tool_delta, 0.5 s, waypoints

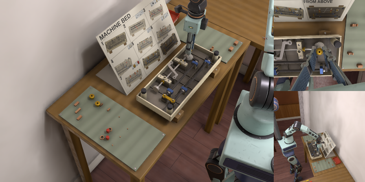R 223 990 996, 0 100 0, 41 0 91, 23. Base. Camera 1093, -1 79 61, 100 1 0

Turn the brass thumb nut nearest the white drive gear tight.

R500500499500500464507 B500500500
